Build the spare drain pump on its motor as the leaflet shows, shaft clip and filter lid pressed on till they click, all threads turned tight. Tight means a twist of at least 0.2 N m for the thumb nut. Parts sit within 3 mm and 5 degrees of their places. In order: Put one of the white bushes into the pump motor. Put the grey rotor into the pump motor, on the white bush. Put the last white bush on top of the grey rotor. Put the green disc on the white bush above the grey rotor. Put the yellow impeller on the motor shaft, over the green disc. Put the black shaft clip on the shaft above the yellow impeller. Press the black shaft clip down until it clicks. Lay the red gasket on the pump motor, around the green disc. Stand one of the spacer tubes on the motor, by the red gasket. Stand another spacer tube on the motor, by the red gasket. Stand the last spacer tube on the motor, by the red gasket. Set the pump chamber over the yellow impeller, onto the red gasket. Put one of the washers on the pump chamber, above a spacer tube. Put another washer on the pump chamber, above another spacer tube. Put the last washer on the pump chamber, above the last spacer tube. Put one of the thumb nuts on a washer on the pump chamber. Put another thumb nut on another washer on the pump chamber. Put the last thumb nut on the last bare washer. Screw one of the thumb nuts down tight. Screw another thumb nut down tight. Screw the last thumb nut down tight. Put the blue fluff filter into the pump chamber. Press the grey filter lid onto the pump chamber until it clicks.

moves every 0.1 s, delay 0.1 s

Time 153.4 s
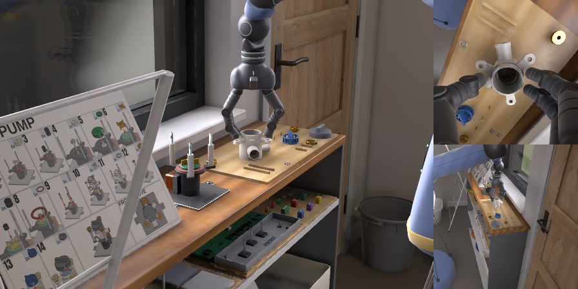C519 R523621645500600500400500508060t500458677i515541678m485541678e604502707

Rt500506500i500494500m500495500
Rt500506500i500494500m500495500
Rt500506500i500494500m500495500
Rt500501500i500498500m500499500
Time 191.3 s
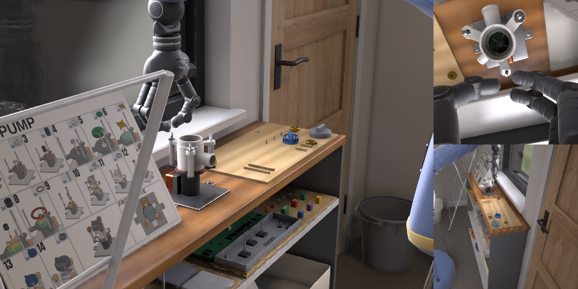C519 R474604593500600500423500436015t500480658i515518660m485518660e560491656

hold
hold
R504493504m500501500
R508489511e510493508
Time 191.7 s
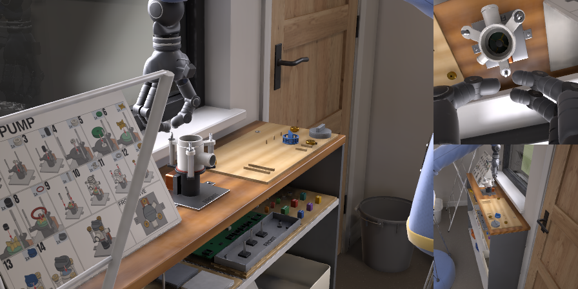C519 R474604593500600500423500436015t500480658i515518660m485518660e560491655

R514494524500498500500e516494518
R520502535500495500500e521499529
R526510545500492500500e525503537
R529514549500490499500e528504539
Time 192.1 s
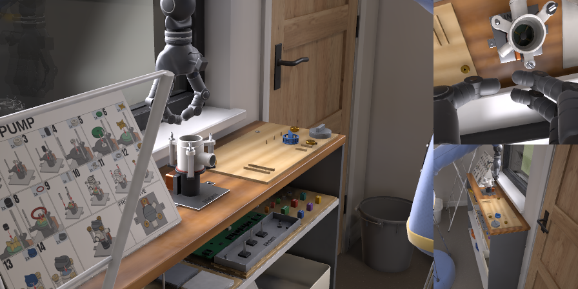C519 R481603605499600500427500432016t500480658i515518660m485519660e567489663

R530516552500490499500e530505539
R530516551500491500500e531506538
R530516552500491500500e533507537
R531516551500491499500e533507534
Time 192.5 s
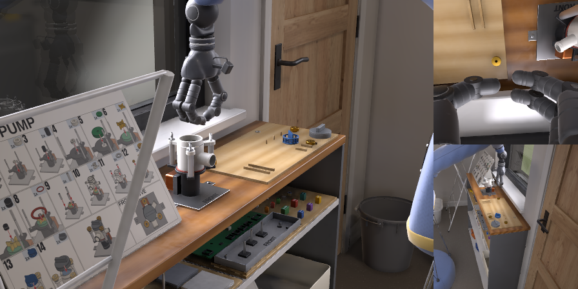C519 R493610628499600500437499422016t500480658i515518660m485519660e580490681

R531516552501491499500e533508532
R530515552501492500500e534509531
R530516552501492500500e535509529
R530516552501492500500e535509527
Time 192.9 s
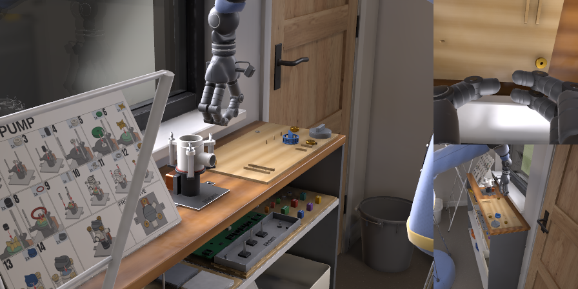C519 R506618651499600500448499415016t500480658i515518660m485519660e595493696

R530515551500491499500e535510526
R530515552500491499500e534511524
R530516552501492500500e536523529
R530515551501492500500e537529530
